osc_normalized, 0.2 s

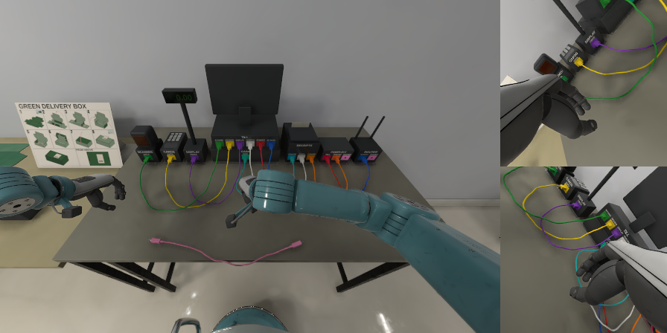R 415 -2 85, 1 -4 -100, 94 33 0, 21, tips 16 29 124, 22 65 125, 4 65 125. L 424 407 84, 1 4 -100, -99 12 0, 21, tips 16 -29 124, 21 -65 125, 4 -65 125. Base. Head 0 46. Camera 147 -1 519, 70 0 -72, 0 -100 0

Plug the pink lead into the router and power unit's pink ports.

[0.000, 0.000, 0.000, 0.000, 0.000, 0.000, 0.56, 0.000, 0.000, 0.000, 0.000, 0.000, 0.000, 0.000, 0.000, 0.000, 0.000, 0.000, 0.000, 0.000, 0.000, 0.000, 0.57, 0.000, 0.000, 0.000, 0.000, 0.000, 0.000, 0.000, 0.000, 0.000, -0.201, -0.293, -0.002, 0.000, 0.000]
